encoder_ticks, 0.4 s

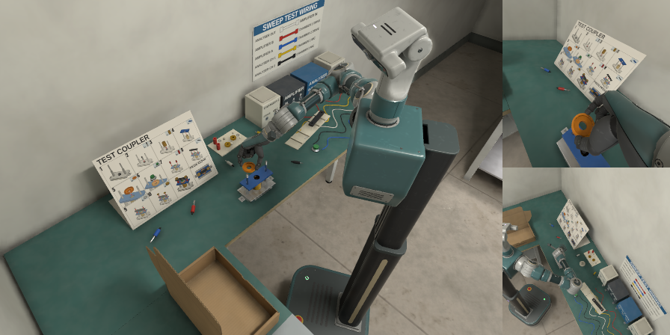R joints 39 66 -67 130 30 -53 80, 438 -122 170, 0 35 -94, 100 -1 0, 28, tips 15 18 124, 15 77 125, 6 45 63, -10 42 56, -22 42 51. Torso joints 806. Base. Camera 167 746 1113, 20 -66 -72, -96 -29 0
2494,2802,1291,3529,2388,1444,2962,28,15,18,124,15,77,125,6,45,63,-10,42,56,-22,42,51,806,0,0,2048

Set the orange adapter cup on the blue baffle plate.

2398,2845,1275,3470,2307,1575,2974,13,16,28,122,16,66,124,6,45,63,-11,42,57,-21,41,51,806,0,0,2048
